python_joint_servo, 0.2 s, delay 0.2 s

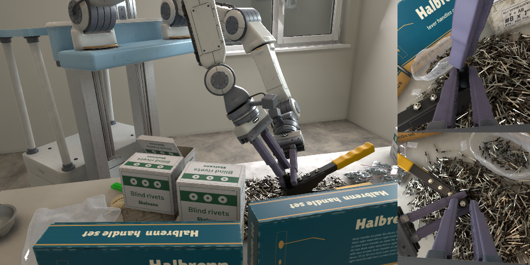R joints 0 64 100 148 20 48, 839 -145 820, 54 18 -82, -17 -93 -31, 18. L joints -13 94 58 112 52 9, 852 -134 784, 37 -84 -41, -92 -26 -31, 14. Torso joints 779. Camera 1057 -725 1144, -57 74 -36, 80 60 -5
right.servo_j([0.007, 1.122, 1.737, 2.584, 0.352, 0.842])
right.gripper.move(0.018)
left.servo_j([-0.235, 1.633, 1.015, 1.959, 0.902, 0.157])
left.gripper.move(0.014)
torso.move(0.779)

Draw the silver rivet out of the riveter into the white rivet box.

right.servo_j([0.007, 1.123, 1.735, 2.583, 0.351, 0.844])
right.gripper.move(0.000)
left.servo_j([-0.235, 1.633, 1.014, 1.956, 0.903, 0.157])
left.gripper.move(0.000)
